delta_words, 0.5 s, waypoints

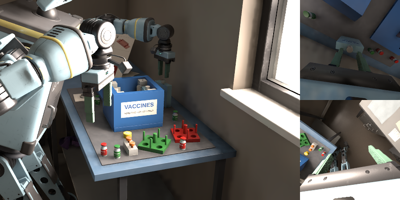R -127 394 941, 0 100 0, -27 0 -96, 110. L 83 543 1774, 0 100 0, -58 0 82, 42. Base. Camera 715, 1 36 93, 100 -3 0

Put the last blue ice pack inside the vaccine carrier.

R right 0 L right 1 down 30 ccw 1 B500500500
